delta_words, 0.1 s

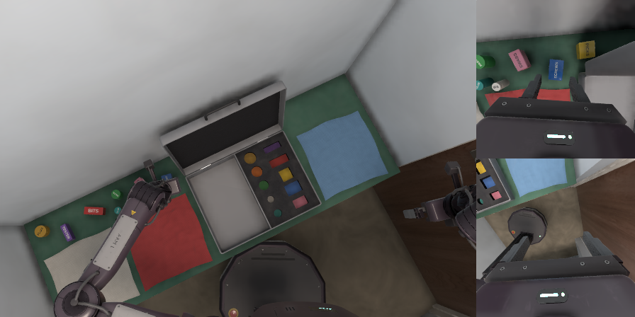R 503 976 43, 0 100 0, 97 0 24, 110. L -240 1231 132, -7 97 25, 96 0 28, 56. Base. Camera 2110, 0 98 18, 100 0 0

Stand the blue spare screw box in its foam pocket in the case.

R right 0 tipaway 0 L down 10 away 3 close 3 B500500500
